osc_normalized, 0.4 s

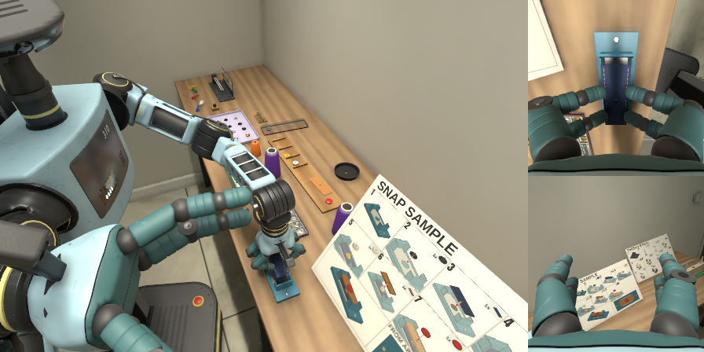R 408 -395 491, 100 -3 -7, -5 -97 -23, 112, tips 19 -66 131, 19 66 131, -19 66 131, -19 -66 131. L 459 -92 47, 0 1 -100, -96 -28 -1, 20, tips 19 18 109, 19 -18 109, -19 -18 109, -19 18 109. Base. Camera 433 -515 703, 2 75 -66, 100 -6 -4

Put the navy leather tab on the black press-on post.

[0.000, 0.004, 0.001, 0.000, 0.000, 0.000, -1.00, 0.000, 0.000, 0.000, 0.000, 0.000, 0.000, 0.000, 0.000, 0.000, 0.000, 0.000, 0.000, 0.003, 0.000, -0.015, 0.000, 0.000, 0.000, 0.91, 0.000, 0.000, 0.000, 0.000, 0.000, 0.000, 0.000, 0.000, 0.000, 0.000, 0.000, 0.000, 0.000, 0.000, 0.000]
